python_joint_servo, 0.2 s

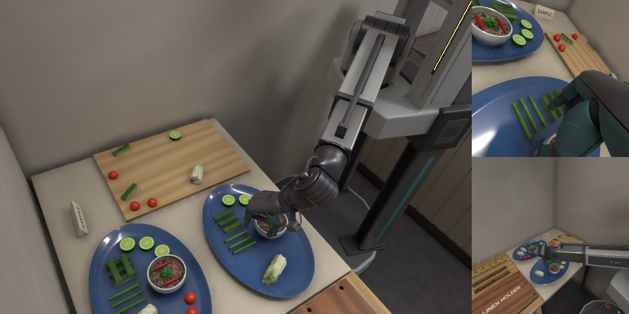R joints -49 80 128 -35 -81 97, 534 401 95, -1 5 -100, 74 -67 -4, 27, tips 15 15 122, 15 80 123, 6 35 84, -8 30 75, -18 32 66. Torso joints 702. Base. Camera 804 892 879, -25 -67 -70, -96 26 9
arm.servo_j([-0.853, 1.402, 0.128, -0.613, -1.414, 1.701])
arm.gripper.move(0.027)
arm.move_thumb(0.015, 0.015, 0.122)
arm.move_index(0.015, 0.080, 0.123)
arm.move_middle(0.006, 0.035, 0.084)
arm.move_ring(-0.008, 0.030, 0.075)
arm.move_little(-0.018, 0.032, 0.066)
torso.move(0.702)
base.move(0.000, 0.000, 0.000)

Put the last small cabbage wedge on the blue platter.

arm.servo_j([-0.769, 1.390, 0.095, -0.622, -1.304, 1.598])
arm.move_middle(0.006, 0.036, 0.086)
arm.move_ring(-0.008, 0.031, 0.077)
arm.move_little(-0.018, 0.033, 0.069)
